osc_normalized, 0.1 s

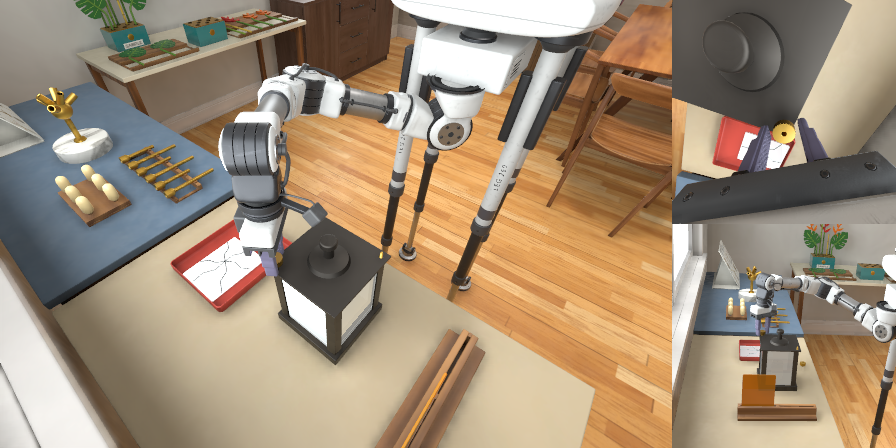R 778 -63 208, 0 0 -100, 84 54 0, 38. Base. Camera 995 247 662, -55 -43 -71, -61 79 -1

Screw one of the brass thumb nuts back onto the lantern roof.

[-0.002, -0.001, -0.002, -0.002, -0.006, 0.339, 0.30, 0.000, 0.000, 0.000]
